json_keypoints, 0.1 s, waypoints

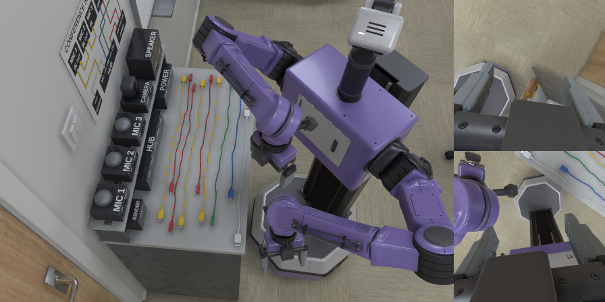R 358 43 405, -1 0 -100, 0 -100 0, 94. L 420 200 154, 15 31 -94, 89 -45 -1, 94. Base. Camera 711 352 1271, -30 -41 -86, -80 60 -1
{"right": {"points": [359.1, 43.2, 524.8, 358.5, 100.1, 404.8, 358.5, -13.9, 404.9]}, "left": {"points": [402.5, 163.0, 266.4, 471.3, 173.8, 153.3, 369.7, 225.6, 153.9]}, "base": [0.0, 0.0, 0.000]}

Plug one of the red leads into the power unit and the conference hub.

{"right": {"points": [355.6, 42.3, 525.9, 355.4, 99.4, 406.0, 355.4, -14.6, 405.9]}, "left": {"points": [399.2, 162.4, 267.6, 468.4, 173.3, 154.7, 366.9, 225.1, 155.1]}, "base": [2.2, 0.0, -0.018]}
